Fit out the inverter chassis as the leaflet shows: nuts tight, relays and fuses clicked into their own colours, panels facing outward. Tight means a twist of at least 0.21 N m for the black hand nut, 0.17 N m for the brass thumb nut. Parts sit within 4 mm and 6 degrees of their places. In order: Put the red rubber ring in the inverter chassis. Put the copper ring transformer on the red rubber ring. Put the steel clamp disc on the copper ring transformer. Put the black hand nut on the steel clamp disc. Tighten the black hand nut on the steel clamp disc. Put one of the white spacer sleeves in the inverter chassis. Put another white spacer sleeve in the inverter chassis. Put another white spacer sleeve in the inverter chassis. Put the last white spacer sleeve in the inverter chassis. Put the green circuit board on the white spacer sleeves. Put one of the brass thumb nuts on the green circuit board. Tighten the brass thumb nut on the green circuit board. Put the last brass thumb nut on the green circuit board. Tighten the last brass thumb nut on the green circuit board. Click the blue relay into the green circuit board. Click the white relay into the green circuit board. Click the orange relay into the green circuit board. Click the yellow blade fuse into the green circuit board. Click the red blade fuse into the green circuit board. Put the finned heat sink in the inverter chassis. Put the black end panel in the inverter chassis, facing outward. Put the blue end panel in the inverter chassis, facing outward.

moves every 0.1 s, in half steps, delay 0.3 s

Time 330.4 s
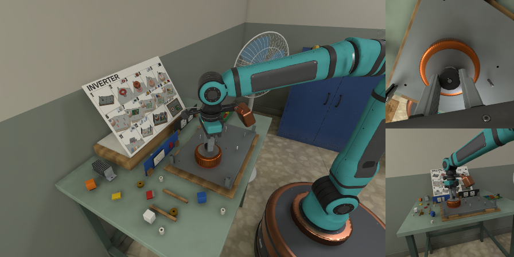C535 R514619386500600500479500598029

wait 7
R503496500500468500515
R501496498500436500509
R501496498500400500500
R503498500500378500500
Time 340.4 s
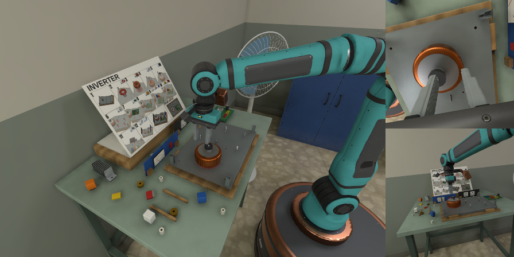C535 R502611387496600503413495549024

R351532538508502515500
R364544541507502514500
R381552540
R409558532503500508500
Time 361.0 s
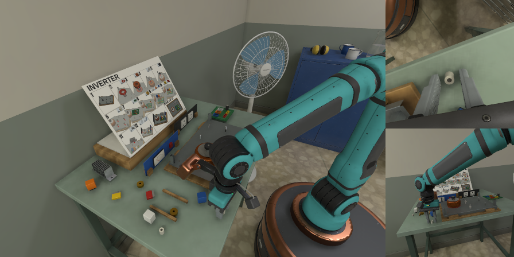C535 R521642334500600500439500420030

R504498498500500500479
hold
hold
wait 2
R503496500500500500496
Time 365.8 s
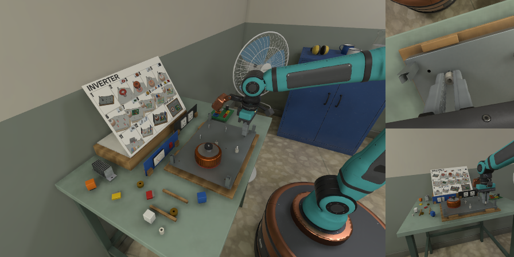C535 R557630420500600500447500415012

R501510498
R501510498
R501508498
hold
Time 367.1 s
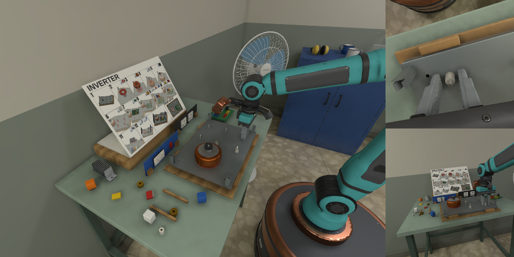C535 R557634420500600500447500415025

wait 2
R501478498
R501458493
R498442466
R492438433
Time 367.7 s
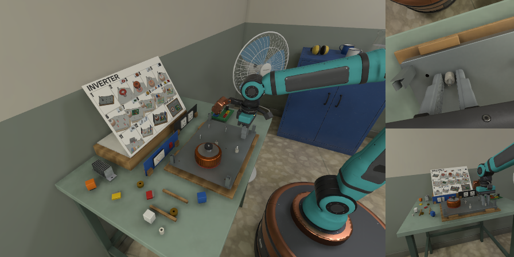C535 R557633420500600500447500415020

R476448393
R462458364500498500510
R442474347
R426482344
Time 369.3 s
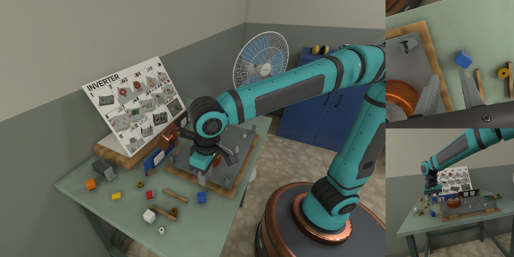C535 R503624346501600500449500414030

R398534401
R419536417
R446542443
R471546467
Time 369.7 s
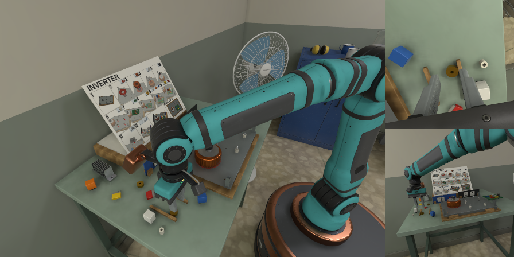C535 R482628328500600500450501413030

R489548485
R497542495
R500536497
R501526498
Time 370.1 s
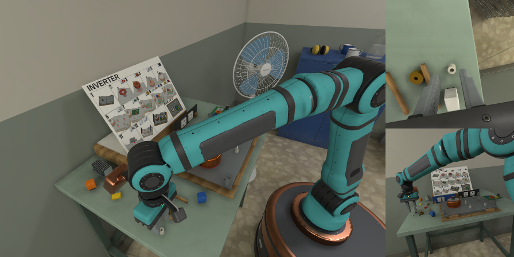C535 R475636321500600500450500413030

R503514500
hold
hold
R503498500
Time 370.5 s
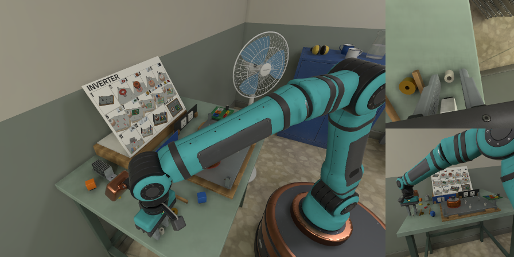C535 R475641320500600500450500413030

hold
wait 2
R504496498500498500478
hold
hold
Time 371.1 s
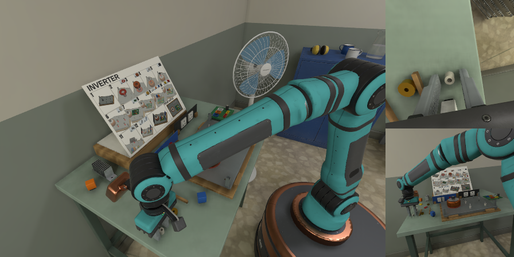C535 R475642320500600500450500413030

R504498498
hold
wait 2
R503476503
R508454509
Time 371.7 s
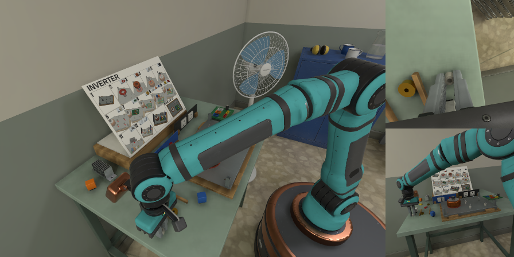C535 R475642320500600500451500413013

R525426538500502500500
R548412570
R573414600
R589424617500502500500
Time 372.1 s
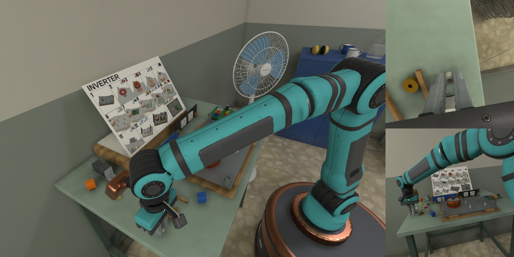C535 R476636322500600500451500413013

R601442624
R610452627503502500500
R614462628503502500500
R617468627
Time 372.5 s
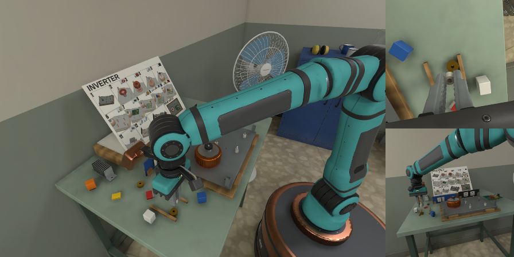C535 R489624340500600499449499414013

R616474629501502498500
R615478631501502498500
R611482635501504498500
R607486640
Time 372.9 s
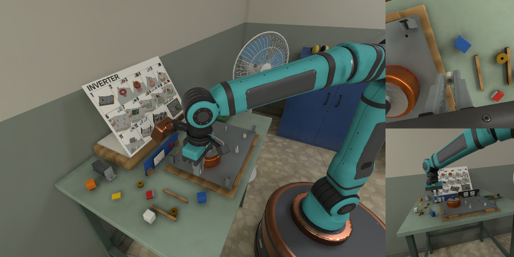C535 R508618361500600499448499414013

R597490645
R589496651503502500500
R577502656
R564506661503502500500
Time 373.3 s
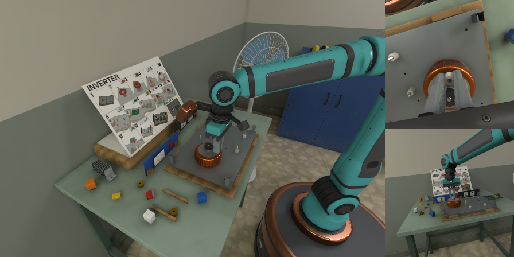C535 R525616384500600499447499415013

R546514658503502500500
R531520651
R517528631503502500500
R509532606
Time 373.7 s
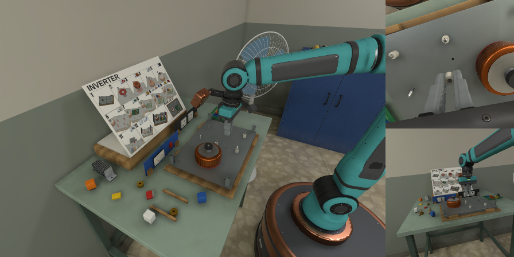C535 R536617410500600499446499416013

R502532571
R502530541
hold
R502508507
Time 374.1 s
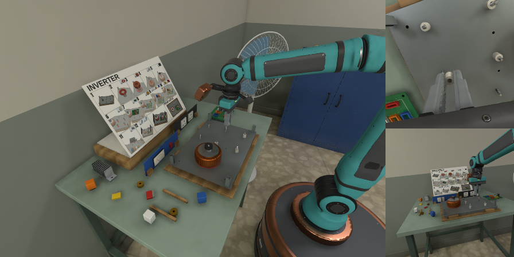C535 R538622429500600499445499416013

hold
hold
hold
hold
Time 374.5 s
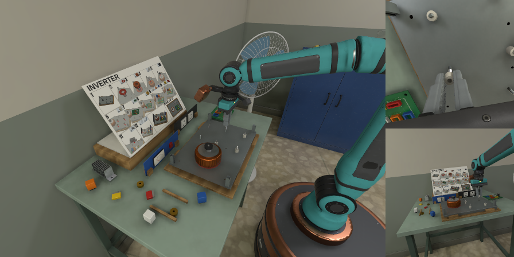C535 R538624431500600500445500416013

R500500500
R500504500
R500508500
R500510500
R500510500
R501510498
R503510500
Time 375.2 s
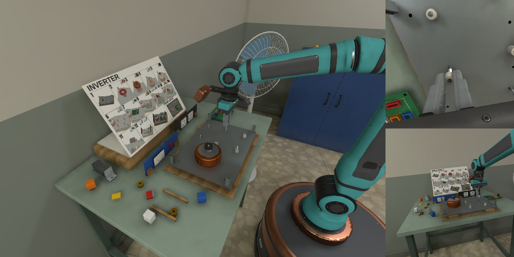C535 R537625431500600500445500416013

R503512500
R503512500
R501512498
R501510498
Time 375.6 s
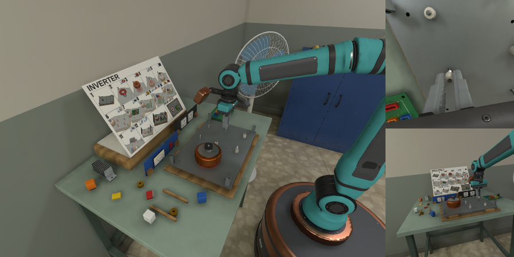C535 R537627431500600500445500416013

R503510500
R503510500
R503512500
R501512498
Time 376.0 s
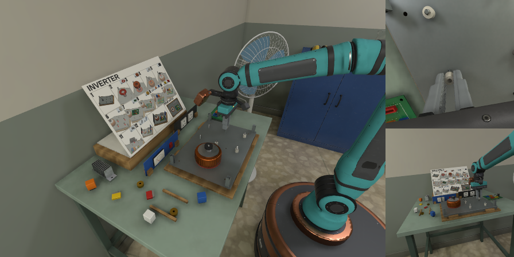C535 R537630431500600500445500416013

R501512498
R501510498
R503510500
hold
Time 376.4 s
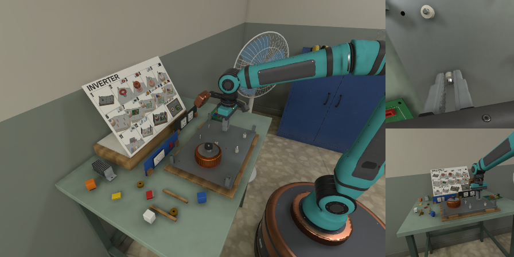C535 R537632431500600500445500416013

hold
hold
R503500500500500500514
R503500500500500500507
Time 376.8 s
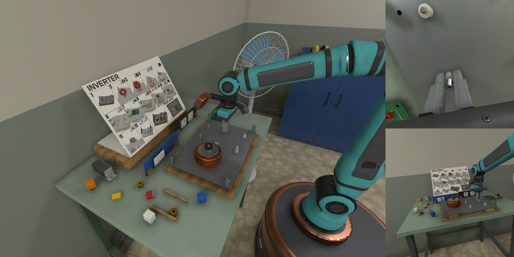C535 R537634431500600500445500416013

hold
hold
hold
hold
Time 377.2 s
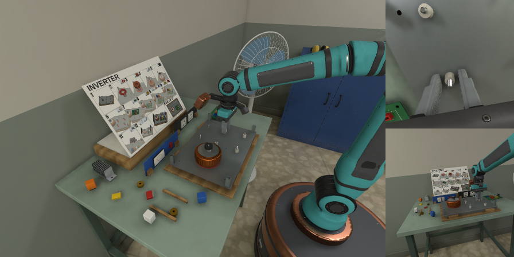C535 R537634432500600500445500416020

R501476498
R502454501500498500500
R503426515500484500500
R504414535500466500500
R506422561500444500500
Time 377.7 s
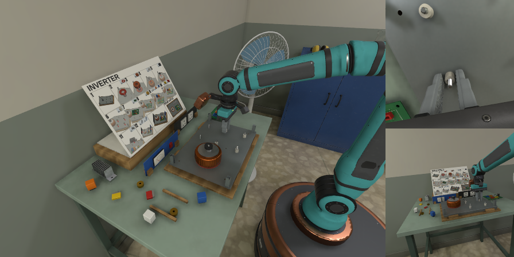C535 R537631431500600500445500416020

R507444580500426500540
R508472592500412500540
R509490597500408500540
R509504597500406500531
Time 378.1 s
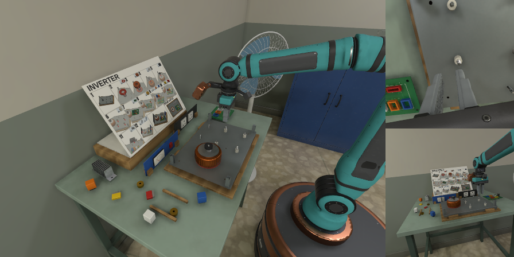C535 R538619440500600500470500405030

R509514597500406500500
R507522599500406500500
R509526597500408500500
R508532594500412500500
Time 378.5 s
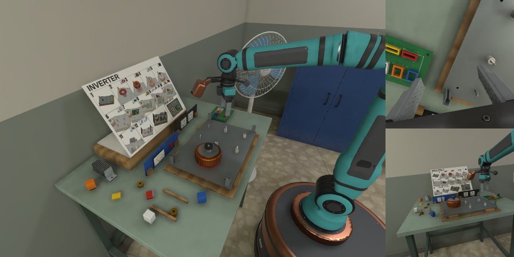C535 R539619456500600500523500403083

R509534587502418501500
R508536573503428500500
R507532559503442500500
R504528541501460498500
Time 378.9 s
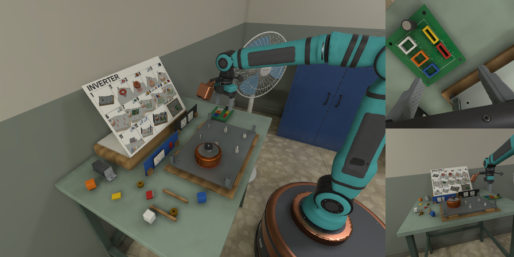C535 R539624472500600499568499427083

R503522527500476500500
R502514513500488500500
hold
hold
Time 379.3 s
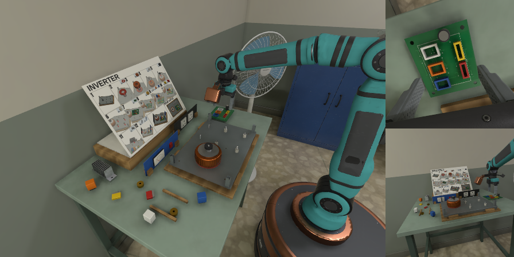C535 R540630480500600500586500449083

hold
R501514498
R500528500
R500538500
R500534500
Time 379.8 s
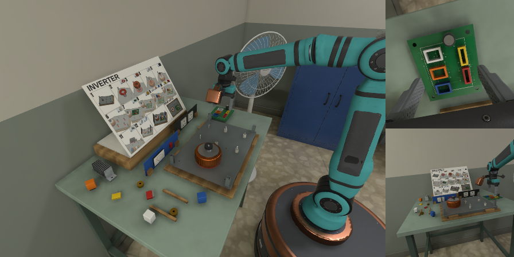C535 R540631481500600500587500451083

R501528498
R503522497500498500500
hold
hold
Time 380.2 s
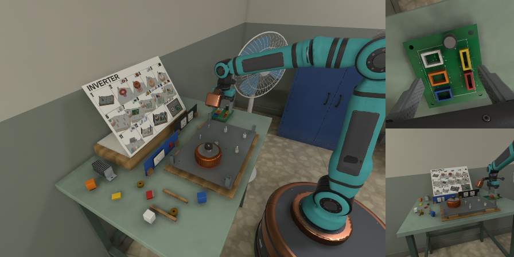C535 R540637481500600500587500451083

hold
hold
R503498500500500500474
hold
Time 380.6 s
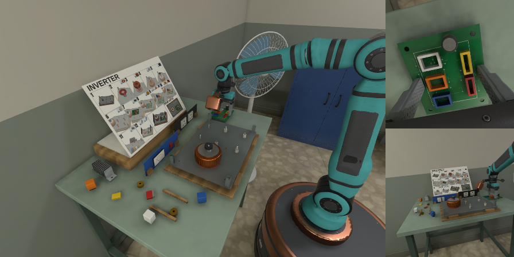C535 R540639481500600500587500451083

hold
hold
hold
hold
R503480497
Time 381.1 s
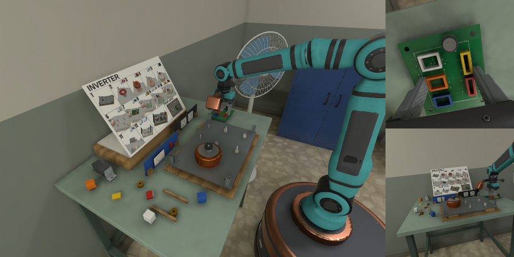C535 R540639481500600500587500451068

R508460488
R525440458
R543430423
R555432387
R555438365
R540450352
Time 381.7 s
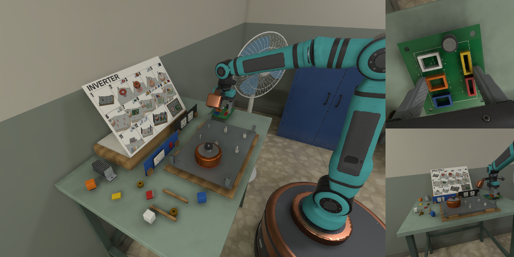C535 R542633478500600500587500451068

R517458346
R488466342
R466474344
R454484352
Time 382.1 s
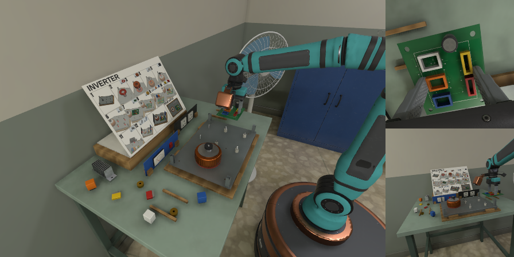C535 R550623456500600501587500451068

R453496362499500502500
R463508381
R476518403
R488522434
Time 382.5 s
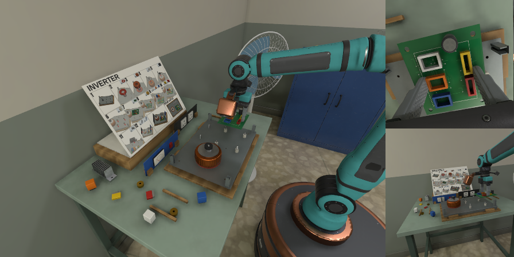C535 R545620430501600501587500451068

R494522461
R500516482
hold
hold
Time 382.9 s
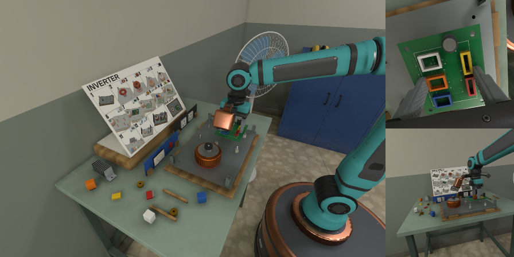C535 R541622415500600501587500451068

R501498498
hold
hold
hold
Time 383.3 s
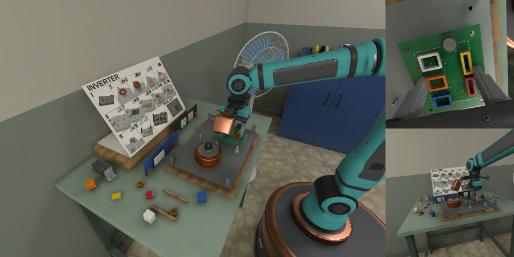C535 R541624414500600500587500451068

R503500500
R503504500498500499500
R503508500
R500510500
R500512500
R503512500
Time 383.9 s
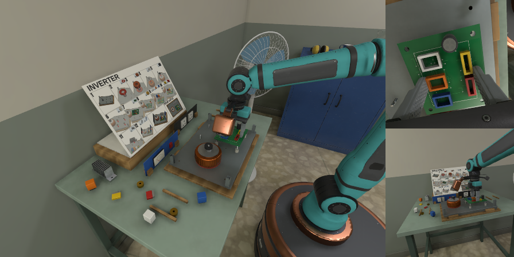C535 R541625414501600500587499451068

R503512500
R503510500
R501510498
R501510498
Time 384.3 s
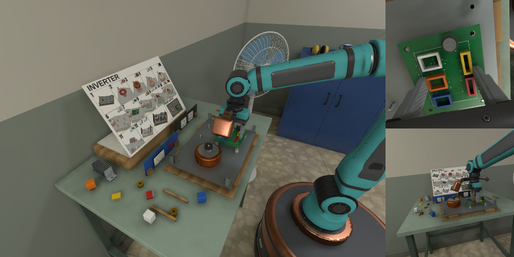C535 R541628414501600500587499451068

R503512500
R503510500
hold
hold
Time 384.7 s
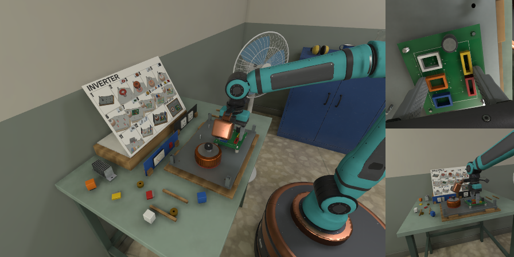C535 R541630414501600500587499451068

hold
R501498498500500500500
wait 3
R503498500500500500514
R503498500500500500506
hold
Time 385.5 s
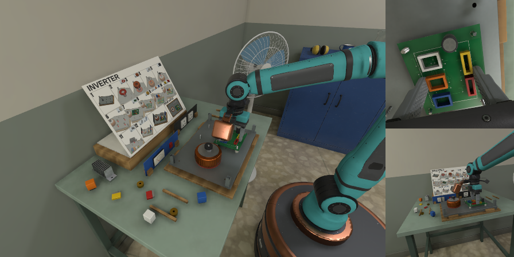C535 R541630414500600500587500451068

hold
hold
hold
hold
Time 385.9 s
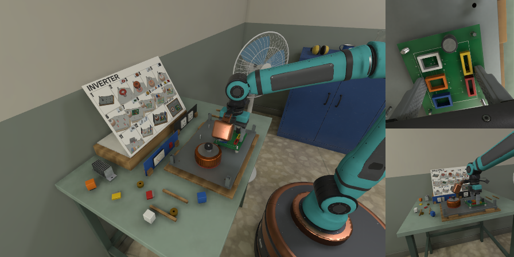C535 R541630414501600500587500451074

R501480498
R498458496
R487430478
R470412455500502500500
R445414423500504500500
R424428395500504500500
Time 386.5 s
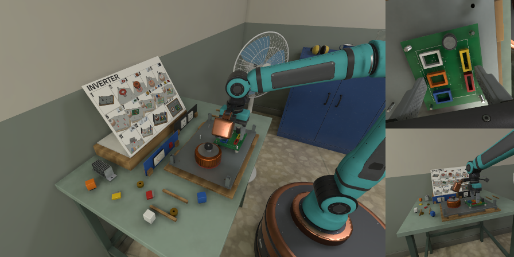C535 R540625413500600500587500451074

R407452375500504500500
R402468365500504500463
R399484360500506500500
R399494360499506502500
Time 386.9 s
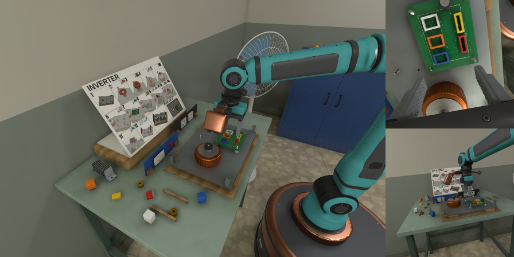C535 R529613398501600500586500449074

R399506360
R400516361499504502500
R400526361499504502500
R401536364499506502500
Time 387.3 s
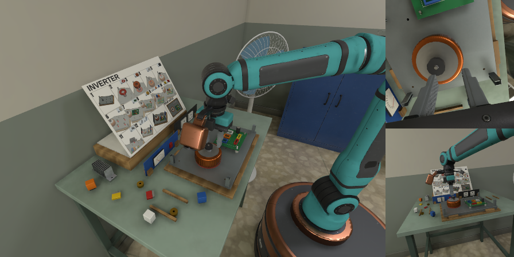C535 R512611375501600501585500447037

R405550368
R410562375499504502500
R425574393499504502500
R440580417
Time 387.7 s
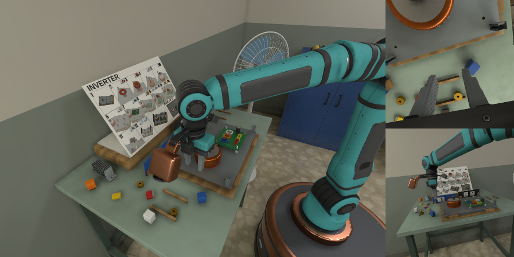C535 R496617352501600501583500444037

R464580447
R479574472
R494560489
R500548497
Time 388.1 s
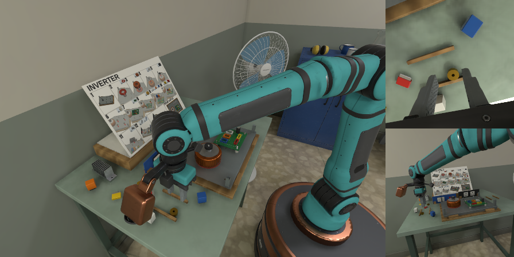C535 R485629337501600501582500443037

R501534498499500502500
R503526500
R503516500
hold
